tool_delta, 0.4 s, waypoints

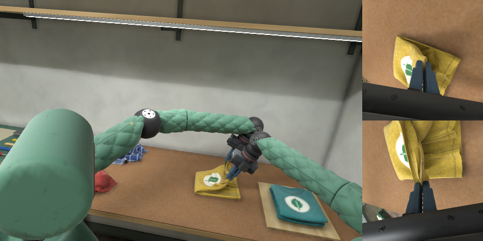R 253 575 894, -43 89 15, 89 44 -8, 4. L 269 575 1036, -46 89 -1, 88 45 -12, 4. Base. Camera 680, 3 35 94, 100 -7 0

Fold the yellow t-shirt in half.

R497541527503501500496 L503541526502500499496 B500500500
